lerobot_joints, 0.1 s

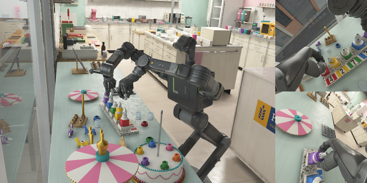R joints 130 27 -129 80 115 -112 166, 495 -281 107, 0 0 -100, -62 -79 0, 31, tips 8 23 124, 25 68 125, 7 70 125, -10 43 56, -22 41 51. L joints 128 21 -99 93 89 -69 55, 531 -2 189, 0 0 -100, -94 33 0, 13, tips 15 -32 124, 23 -59 125, 6 -62 125, -10 -43 56, -22 -42 50. Torso joints 216. Base. Camera 1279 1146 724, -55 -76 -35, -82 57 5
{"right_j1.pos": 130.4, "right_j2.pos": 27.0, "right_j3.pos": -129.3, "right_j4.pos": 79.6, "right_j5.pos": 115.0, "right_j6.pos": -112.0, "right_j7.pos": 165.5, "right_grip.pos": 32, "right_thumb_x.pos": 8.3, "right_thumb_y.pos": 23.0, "right_thumb_z.pos": 123.9, "right_index_x.pos": 24.6, "right_index_y.pos": 67.6, "right_index_z.pos": 125.4, "right_middle_x.pos": 6.9, "right_middle_y.pos": 69.9, "right_middle_z.pos": 125.1, "right_ring_x.pos": -9.8, "right_ring_y.pos": 42.8, "right_ring_z.pos": 55.8, "right_little_x.pos": -21.7, "right_little_y.pos": 41.5, "right_little_z.pos": 51.2, "left_j1.pos": 127.8, "left_j2.pos": 21.3, "left_j3.pos": -99.1, "left_j4.pos": 92.9, "left_j5.pos": 89.1, "left_j6.pos": -68.6, "left_j7.pos": 55.3, "left_grip.pos": 14, "left_thumb_x.pos": 14.6, "left_thumb_y.pos": -32.4, "left_thumb_z.pos": 124.0, "left_index_x.pos": 23.4, "left_index_y.pos": -58.9, "left_index_z.pos": 125.2, "left_middle_x.pos": 5.6, "left_middle_y.pos": -62.3, "left_middle_z.pos": 124.8, "left_ring_x.pos": -10.0, "left_ring_y.pos": -43.0, "left_ring_z.pos": 55.6, "left_little_x.pos": -21.8, "left_little_y.pos": -41.8, "left_little_z.pos": 50.5, "t1.pos": 215.5, "forward.pos": 0.0, "left.pos": 0.0, "turn_left.pos": 0.0}

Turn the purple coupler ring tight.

{"right_j1.pos": 130.7, "right_j2.pos": 24.6, "right_j3.pos": -134.2, "right_j4.pos": 73.8, "right_j5.pos": 124.3, "right_j6.pos": -111.7, "right_j7.pos": 172.7, "right_grip.pos": 16, "right_thumb_x.pos": 21.3, "right_thumb_y.pos": 43.0, "right_thumb_z.pos": 118.9, "right_index_x.pos": 22.8, "right_index_y.pos": 59.2, "right_index_z.pos": 122.7, "right_middle_x.pos": 5.9, "right_middle_y.pos": 60.7, "right_middle_z.pos": 122.0, "right_ring_x.pos": -9.9, "right_ring_y.pos": 43.0, "right_ring_z.pos": 55.6, "right_little_x.pos": -21.0, "right_little_y.pos": 40.6, "right_little_z.pos": 52.0, "left_j1.pos": 127.9, "left_j2.pos": 21.4, "left_j3.pos": -99.1, "left_j4.pos": 93.0, "left_j5.pos": 89.1, "left_j6.pos": -68.6, "left_j7.pos": 55.4, "left_grip.pos": 0, "left_thumb_x.pos": 15.7, "left_thumb_y.pos": -45.2, "left_thumb_z.pos": 120.1, "left_index_x.pos": 23.0, "left_index_y.pos": -53.0, "left_index_z.pos": 123.2, "left_middle_x.pos": 6.2, "left_middle_y.pos": -56.2, "left_middle_z.pos": 122.5, "left_ring_x.pos": -10.3, "left_ring_y.pos": -42.4, "left_ring_z.pos": 55.8, "left_little_x.pos": -21.3, "left_little_y.pos": -41.3, "left_little_z.pos": 50.7, "t1.pos": 215.7, "forward.pos": 0.1, "left.pos": -0.1, "turn_left.pos": 0.0}
